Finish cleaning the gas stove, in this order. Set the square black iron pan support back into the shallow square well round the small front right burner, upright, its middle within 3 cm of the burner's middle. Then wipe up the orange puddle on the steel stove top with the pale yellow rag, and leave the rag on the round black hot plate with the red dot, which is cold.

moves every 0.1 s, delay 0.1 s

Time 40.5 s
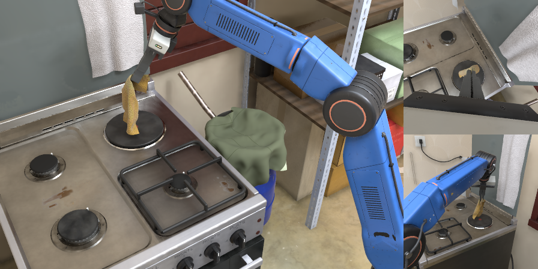C539 R452678525450587501503500600002

R502525499
R503534499
R504541499
R504544499
R504544499
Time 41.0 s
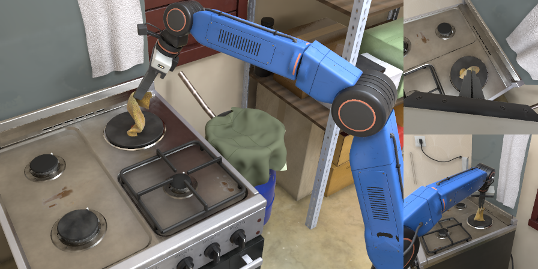C539 R453696525450587501502500600002

R503541499
R503535499
R502528499
R502521499
R501515499
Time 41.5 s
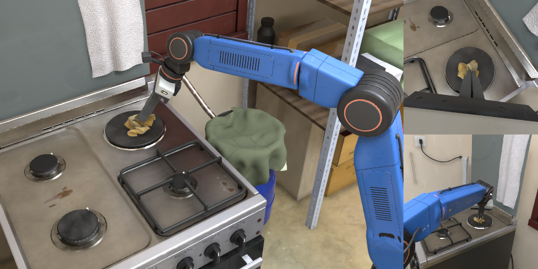C539 R454714525450587501503500600002

R501507499
R500502499
hold
hold
hold
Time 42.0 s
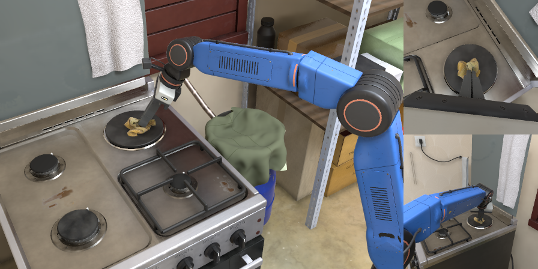C539 R454716525450587501503500600002

R501498500500500500540
R501498500500500500540
R501498499500500500540
R501498499500500500540
R501498499500500500534
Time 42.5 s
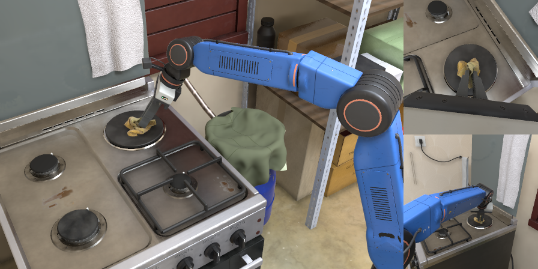C539 R454716525450587501503500600041

hold
hold
R502494499
R506487499
R512475499
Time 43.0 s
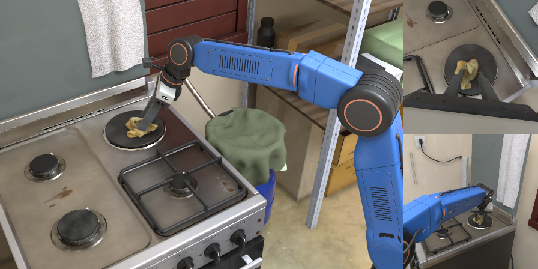C539 R455714524450587501503500600045

R518464499500500500509
R523456499
R527453499500500500511
R529455499
R529456498500500500505
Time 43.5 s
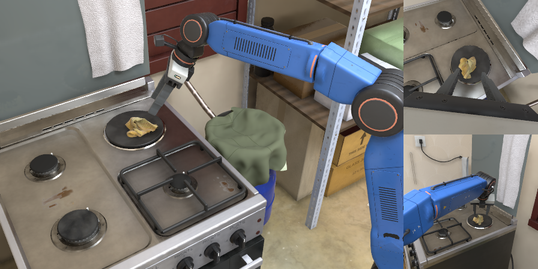C539 R466694524450587501503500600065

R524465498
R517474499
R510486500
R504493499
hold
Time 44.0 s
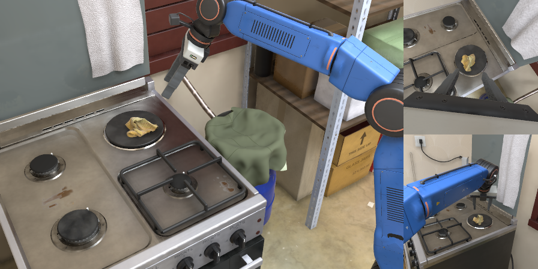C539 R474684524450587501503500600070

hold
hold
hold
hold
hold
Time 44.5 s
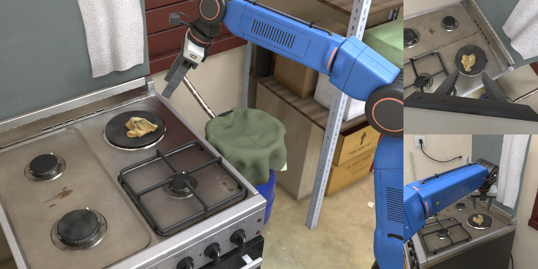C539 R474684524450587501503500600070

R500499498
hold
R500498499
hold
hold
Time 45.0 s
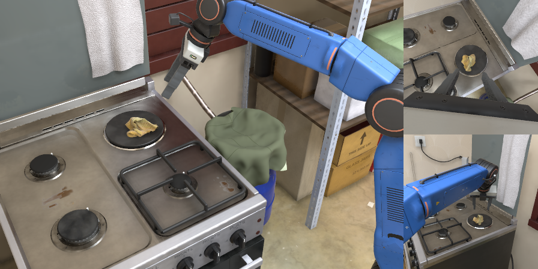C539 R474684524450587501503500600070

hold
hold
hold
hold
hold
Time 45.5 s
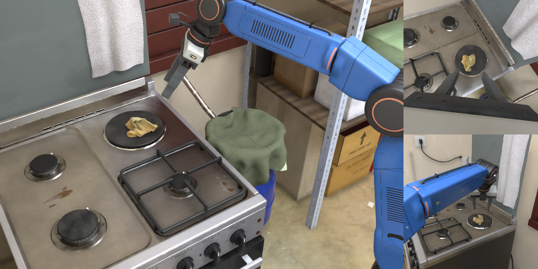C539 R474684524450587501503500600070

hold
hold
hold
hold
hold
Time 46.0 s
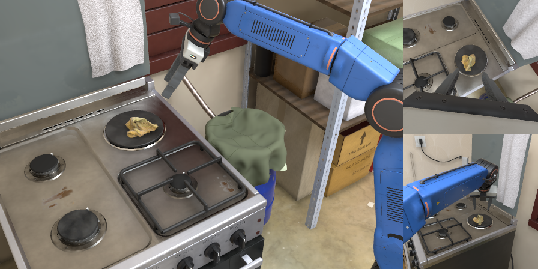C539 R474684524450587501503500600070

hold
hold
hold
hold
hold
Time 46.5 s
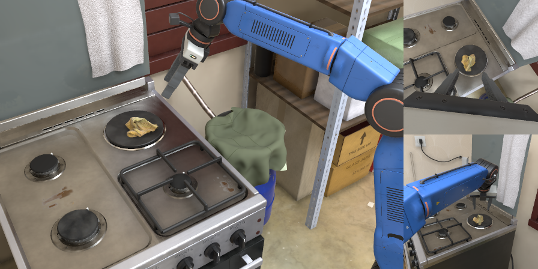C539 R474684524450587501503500600070

done
